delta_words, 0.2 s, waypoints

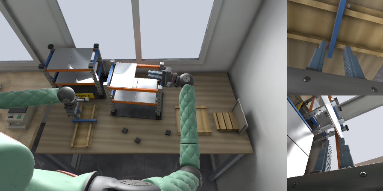R 14 813 748, -95 2 30, 3 -98 18, 15. L -433 998 590, 0 100 0, -1 0 -100, 32. Base. Camera 1107, -2 81 59, 100 3 0

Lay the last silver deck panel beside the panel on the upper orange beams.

R right 34 down 1 near 10 tipnear 7 cw 7 open 5 L right 0 tipaway 0 B500500500
